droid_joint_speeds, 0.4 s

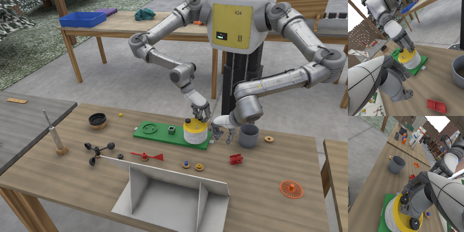R joints 64 37 -79 112 65 -47 6, 533 52 118, 1 -2 -100, 10 99 -2, 27, tips 15 29 134, 26 73 135, 7 72 134, -11 47 60. L joints 60 57 -64 92 112 -62 -61, 627 217 131, -1 0 -100, 12 99 0, 33, tips 15 -26 134, 26 -75 135, 7 -75 136, -11 -44 71. Torso joints 793. Base. Camera 1369 545 847, -64 -50 -59, -57 82 -7

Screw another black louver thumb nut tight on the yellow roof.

[0.26, -0.35, 0.17, -0.79, 1.65, -0.81, -2.68, 0.73, -0.001, -0.001, 0.002, 0.000, 0.000, 0.000, 0.000, 0.002, 0.003, 0.000, -0.005, 0.021, 0.00, 0.00, 0.00, 0.00, 0.00, 0.00, 0.00, 0.68, 0.000, 0.000, 0.000, 0.000, 0.000, 0.000, 0.000, 0.000, 0.000, 0.000, 0.000, 0.000, 0.000, 0.000, 0.000, 0.000]
